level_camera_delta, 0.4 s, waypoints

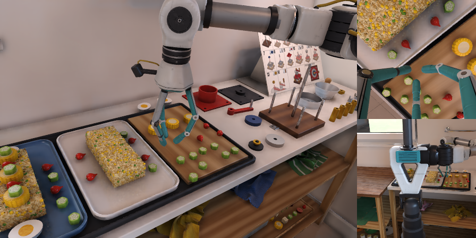R 9 389 556, -1 100 1, 56 0 83, 23, tips 0 -18 200, 16 9 199, -16 9 199. Camera 458, 4 51 86, 100 -9 0

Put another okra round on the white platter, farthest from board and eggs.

R535508477499528499501t500500500i500500500m500500500
